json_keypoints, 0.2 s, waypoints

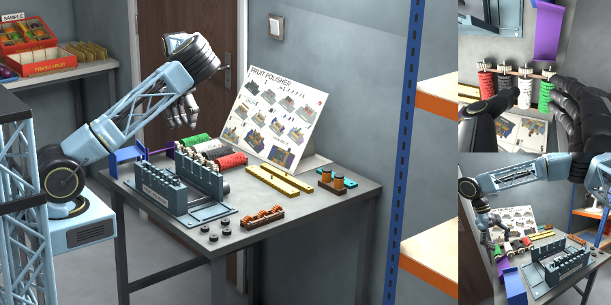R 655 321 128, 1 -17 -98, -9 98 -17, 57, tips 0 -41 176, 30 39 178, 0 39 178, -30 39 178. Base. Camera -595 -1863 1104, 50 77 -40, 83 -55 0
{"arm": {"points": [654.1, 341.5, 246.6, 658.6, 282.8, 135.1, 652.0, 358.6, 121.7], "thumb": [0.0, -41.3, 176.0], "index": [30.3, 39.0, 178.4], "middle": [0.0, 39.4, 178.0], "ring": [-30.3, 39.1, 178.3]}, "base": [0.0, 0.0, 0.000]}

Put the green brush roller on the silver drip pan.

{"arm": {"points": [665.5, 319.8, 247.6, 668.0, 260.5, 136.2, 663.9, 337.3, 122.7], "thumb": [0.0, -41.7, 176.0], "index": [30.3, 39.2, 178.4], "middle": [0.0, 39.7, 178.0], "ring": [-30.3, 39.4, 178.3]}, "base": [0.0, 0.0, 0.024]}
